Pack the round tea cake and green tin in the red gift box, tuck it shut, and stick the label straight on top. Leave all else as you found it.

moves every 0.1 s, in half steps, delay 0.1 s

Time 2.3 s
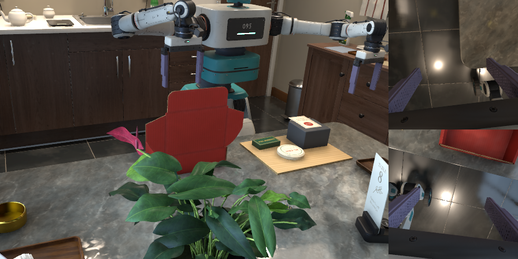C524 R496610599500600500413500450128e436566638 L690625656500600500413500450128e680573729

hold
L474500509497504500500
L433498523490512497500
L407498532488516497500
L401498534486516498497
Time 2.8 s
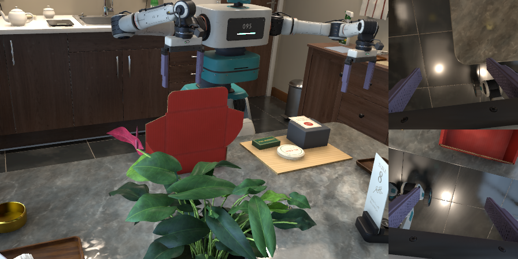C524 R496610599500600500413500450128e436566638 L681625659502600495411500455128e681574734

L400498532487516499500
L398498533487518499500
L398498533489518498500
L400498535489518498500
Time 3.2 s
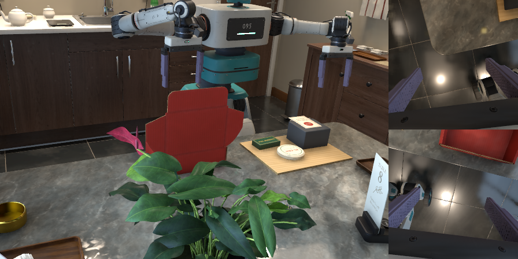C524 R496610599500600500413500450128e436566638 L659624666503599485406498467125e681575745

L427498525490512500500
L467500512
hold
hold
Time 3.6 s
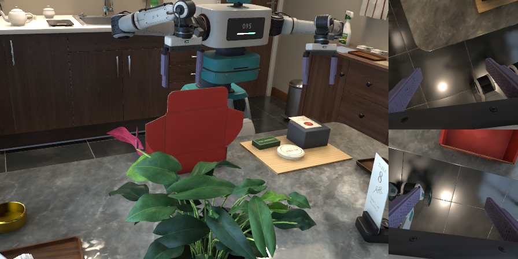C524 R496610599500600500413500450128e436566638 L647624671503598479403498474125e681575749

hold
B500500498
B500500493
B500500486
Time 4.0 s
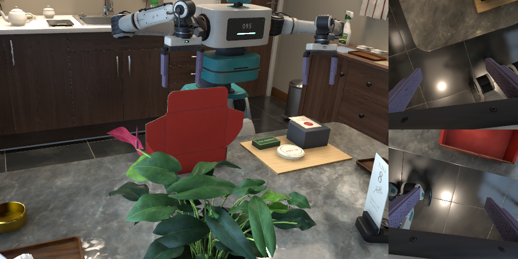C524 R495610600500600500413500451128e436566638 L647624670503598479403497474125e681575748

B500500478
L499500498 B500500471
R498500501 L499500498500502500500 B500500465
B500500459
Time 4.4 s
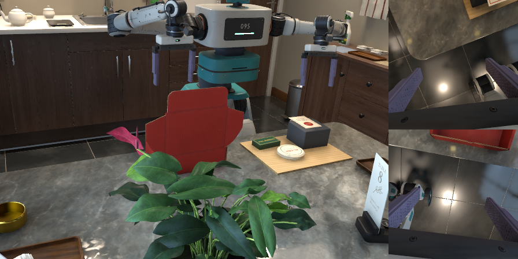C524 R488610603500600500410500456128e431566645 L643624664501598479402497480125e682575739

B500500452
B500500446
B500500441
R498500501 B500500437
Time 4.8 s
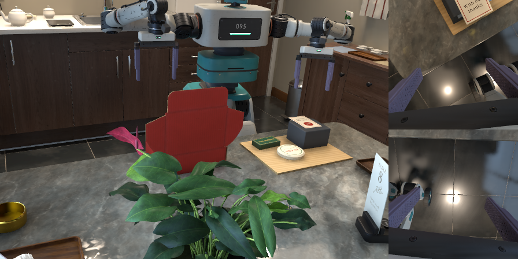C524 R469610614500600500404500472128e421566663 L632624649498598479400497498125e683575720

B500500432
L499498498 B500500428
B500500425
B500500422
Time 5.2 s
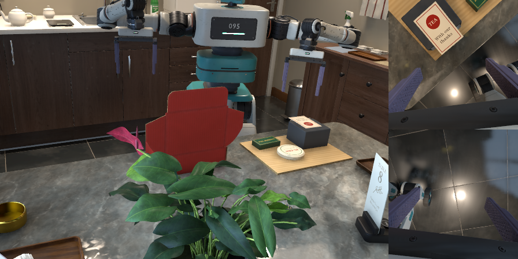C524 R447610633500600500400500492128e411567690 L614624632493598480402497519125e679575691

B500500420
B500500418
B500500417
B500500417
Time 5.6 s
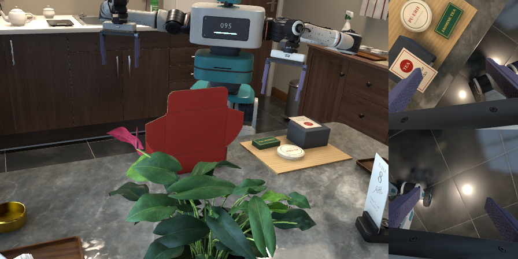C524 R428610660500600500401500517128e406567723 L589624618489598483409497542125e667575660

B500500417
B500500418
B500500419
B500500421
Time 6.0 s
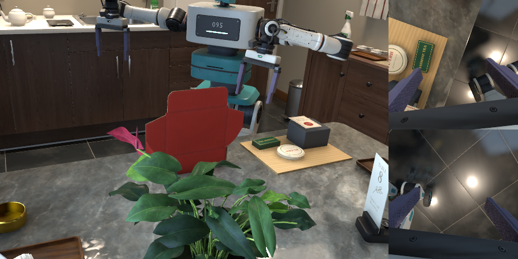C524 R415610691500600500409500541128e411567758 L561624610485598486423497564125e647575631

B500500424
B500500428
B500500431
B500500435
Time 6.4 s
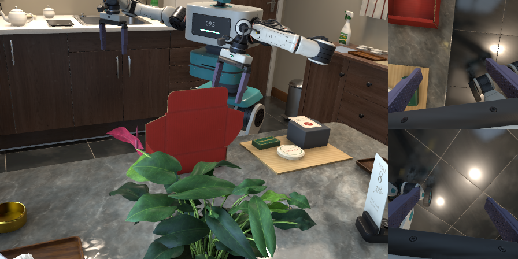C524 R412610722500600500421500561128e423567789 L535624609482598490439497580125e623575609

B500500440
B500500446
B500500452
B500500458
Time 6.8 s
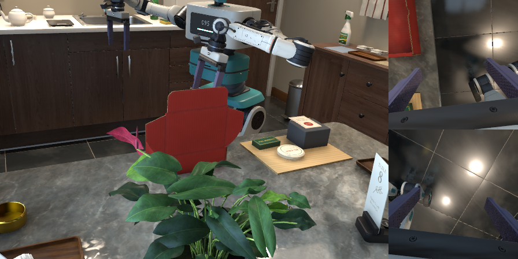C524 R413610743500600500431500573128e437567810 L517624612481598493453497588125e600575597

R499500498 L503500500 B500500464
B500500470
B500500477
B500500484
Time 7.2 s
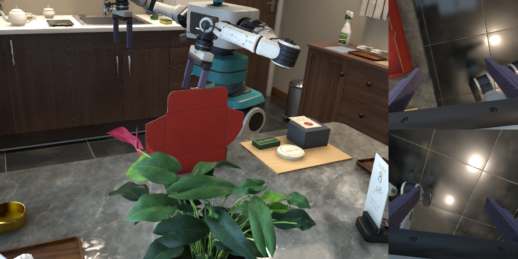C524 R416610759500600500441500581128e447566822 L504624617480598495464497593125e586575592

R500500497 B500500491
B502500497
B511500500
B524500501
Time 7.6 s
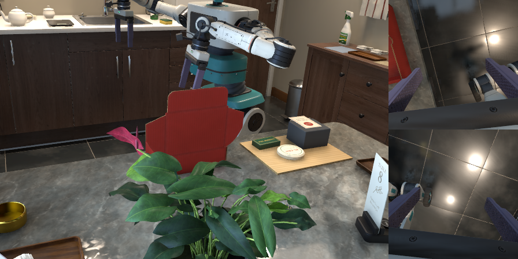C524 R417610761500600500443500582128e450566825 L501624617479598496466497594125e581575590

L498504497 B537500501
B547500500
B555500500
B560500500
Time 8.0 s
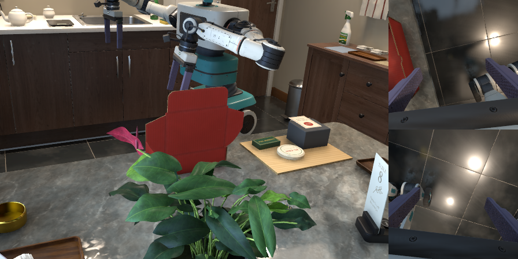C524 R405610753500600500443500582128e438566816 L490624609479598496466497594125e570575582

B562500501
B561500501
B557500500
B551500500
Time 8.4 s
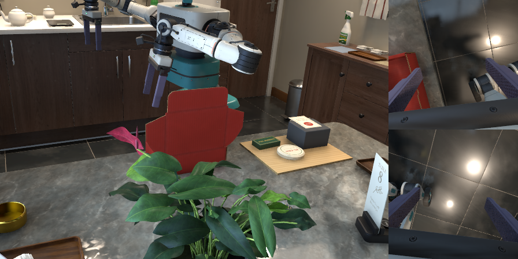C524 R383610737500600500443500582128e416566801 L468624593480598496466497594125e548575567

B542500500
B531500500
B518500500
B506500501
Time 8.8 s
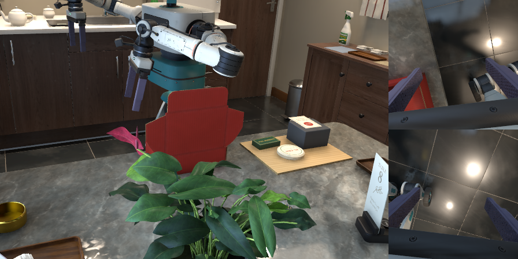C524 R366610725500600500443500582128e400566789 L451624582480598496466497594125e533575556

B500500506
B499500513
B500500521
L500500500500498500500 B500500528
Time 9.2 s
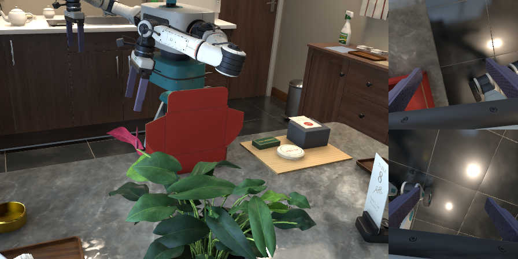C524 R365610722500600500440500580128e397566787 L454624581480598495463497593125e534575556

B500500536
R499500498 L502500499 B500500543
B501500550
B501500556
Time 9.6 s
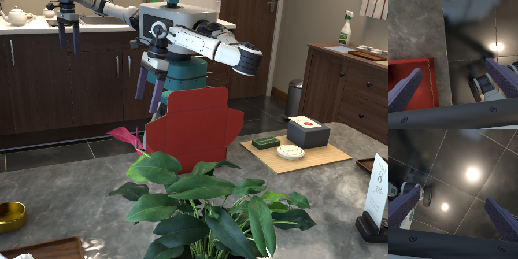C524 R362610707500600500431500573128e387566776 L467624577480598492452497588125e548575561

B500500562
B500500567
B500500571
L500500500 B500500574
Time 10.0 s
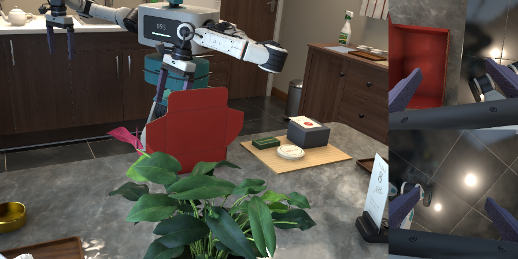C524 R360610684500600500420500560128e372566754 L486624573482598489438497578125e571575573

R502500499 B500500577
B500500580
L502500499 B500500582
B500500582
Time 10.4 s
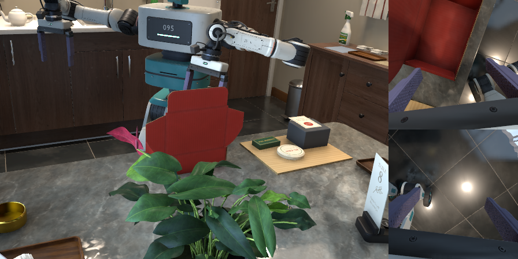C524 R366610649500600500407500537128e360565724 L516624575485598485420497559125e596575594

B500500582
B500500581
B500500579
B500500577
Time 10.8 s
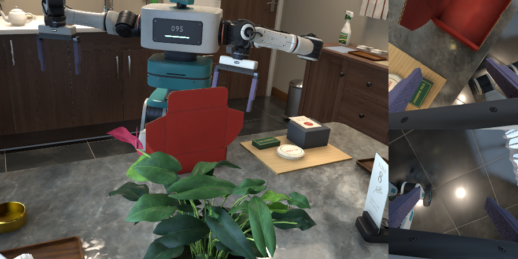C524 R380610618500600500401500513128e355565689 L544624584489598482407497537125e616575622

B500500574
B500500570
L498500501 B500500565
B500500560
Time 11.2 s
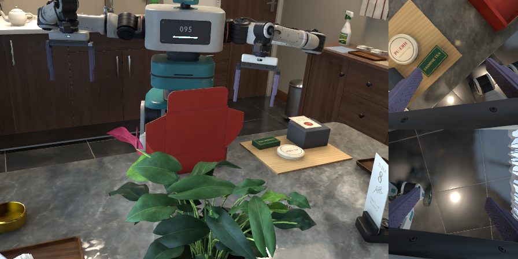C524 R398610595500600500400500491128e359565658 L565624598494598480401497516125e628575652

B500500554
B500500547
R498500501 B500500541
B500500534
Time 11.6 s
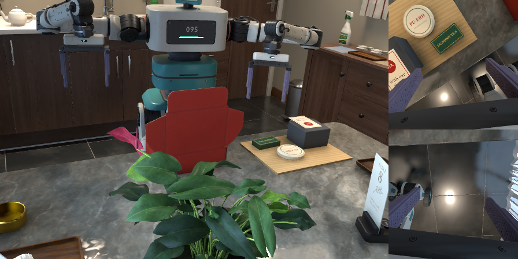C524 R414610581500600500403500475128e366565635 L579624610497598479400497500125e632575674

L499500498 B500500526
B500500518
B500500510
R497500500
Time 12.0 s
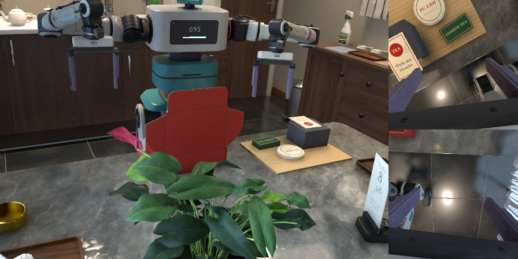C524 R422610575500600500405500468128e370566625 L584624616499598479400497493125e632575686

hold
L499500498
hold
hold
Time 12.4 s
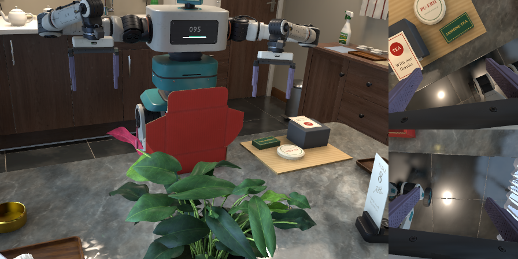C524 R422610575500600500405500468128e371566625 L584624616499598479400497493125e632575686

hold
R546512502499486496492 L525512470494506499500
R591522506497470492485 L552524438487514499500
R609526508496464491500 L564530427487516499500
R609526508496466491477 L564528427486516498500
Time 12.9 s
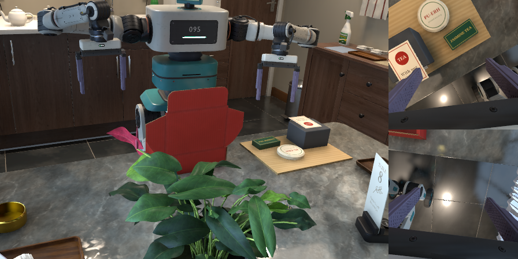C524 R431612576503600499409502458128e372562621 L589626610498597475400497498125e632576687

R607528509497466490500e537452456 L561526427484516499500
R609528508496464488492 L562528429484516499500
R609526508496464488500 L564528427483516497500
R610526510496466488493 L557526432483514497500
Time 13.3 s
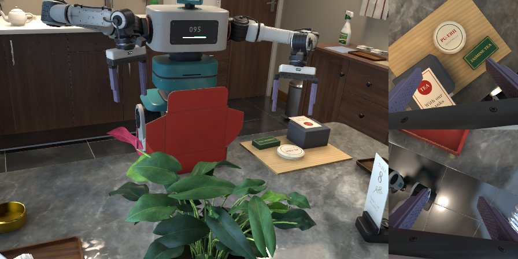C524 R455618577509600498424506435097e381552611 L603632594494594466401498510125e632579687

R609526508496466488500e563472447 L536516457489508498500
R609526508496466488492e569476448
R609526508496466488500e572486449 L500498497499500498500
R609526508496464488492e577494450
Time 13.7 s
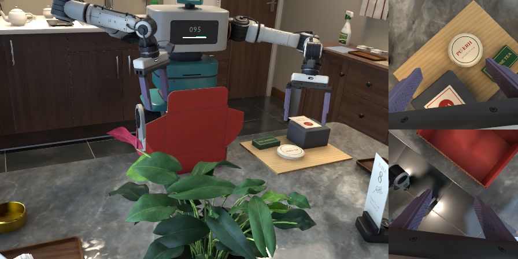C524 R476623579516599499441509420082e396546599 L611636585493591460402500517125e632581685

R609526508496464488500e581500455
R610526510496466488494e583506458
R610524510496466488500e584514462
R609524508495466489500e584518467 L500500500
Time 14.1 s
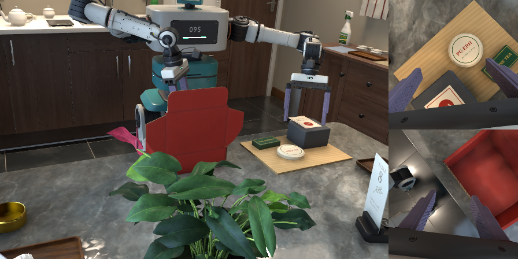C524 R502630581524597503468511406068e414545589 L611636585493591460402500517125e632581685

R607526509495466489500e585526471
R609526511496464488500e584530477
R607526509496464488500e586532483
R609526508496466488500
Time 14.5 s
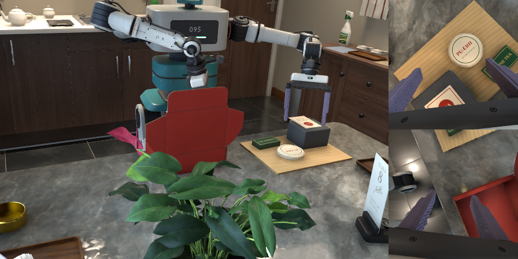C524 R525635584529595507494509401068e433551582 L611636585493591460402500517125e632581685

R609526508495466489500
R607526509493466487500
R607526509495466486500e589548508
R607526509496466488500e593548517
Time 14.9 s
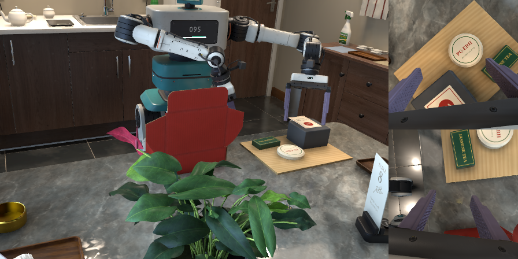C524 R546640586533594513518507402068e453560581 L611636585493591460401500517125e632581685

R607526509495466489500e597552526
R600524509495468489500e592548532
R562516505497480492500e560530526
R522506499e521510509
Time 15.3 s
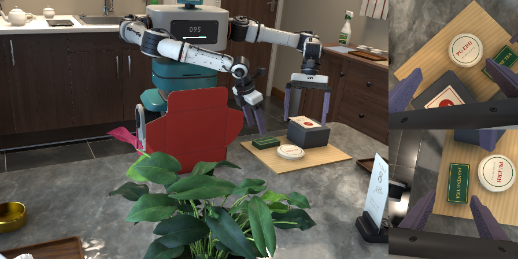C524 R569646588536591520543503410068e474571586 L611636585493591460401500517125e632581685

Re497500500
hold
hold
R507522503
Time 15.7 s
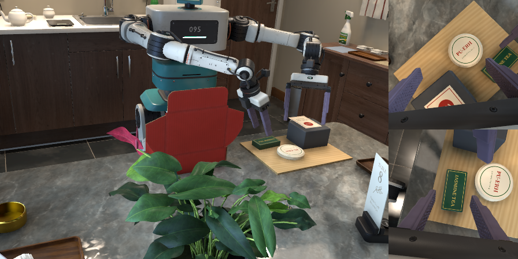C524 R574647588537591521548501412068e476572587 L610636585493591460402500517125e632581685

R513544505
R517548507
R516542506
R515538507
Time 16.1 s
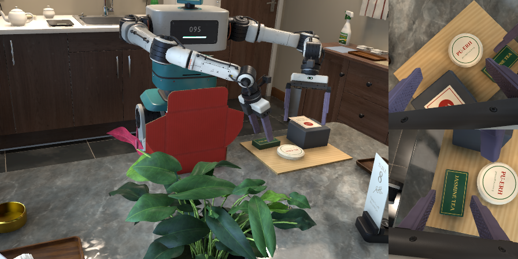C524 R577654589537591521548501412068e480577589 L611636585493591460402500517125e632581685

R512532506
R508518504
R503506500
hold
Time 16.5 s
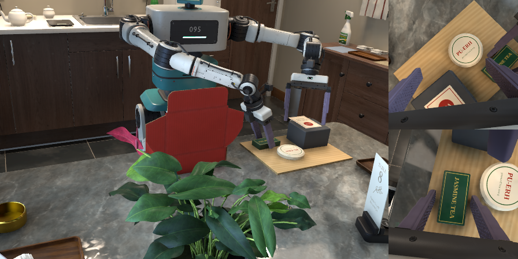C524 R579661590537591521548501412068e483582592 L611636585493591460402500517125e632581685

hold
R500500500500500500460
R500500500500500500460
R500500500500500500460
R500500500500500500460
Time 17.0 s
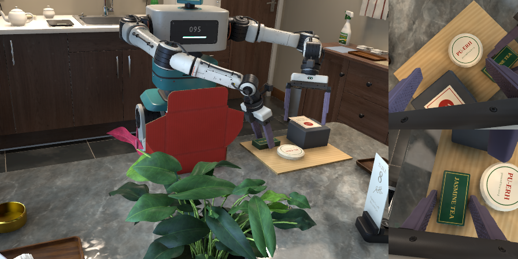C524 R579661590537591521548500412053e483582592 L611636585493591460402500517125e632581685

R500500500500500500490
R500500500500500500490
R497494500500500500490
R489466495
R479434488e472452478
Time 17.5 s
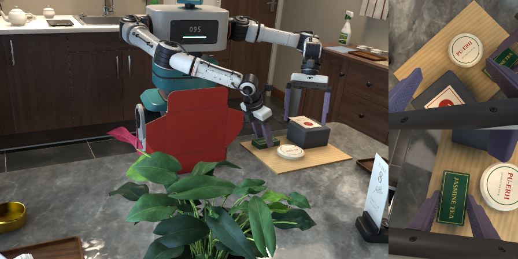C524 R579661590537591521548501412051e483582592 L611636585493591460402500517125e632581685

R474420484
R475420486
R475420486
R473422487500502500500
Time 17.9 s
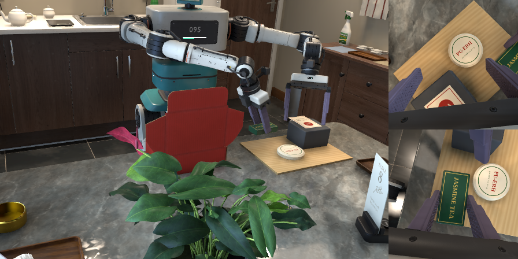C524 R574645588537591520548500412051e476572587 L611636585493591460402500517125e632582685

R465436488500508500500
R457452489500514500500e447458484
R445474488501522502500e437460484
R434490491501532502500e425464485
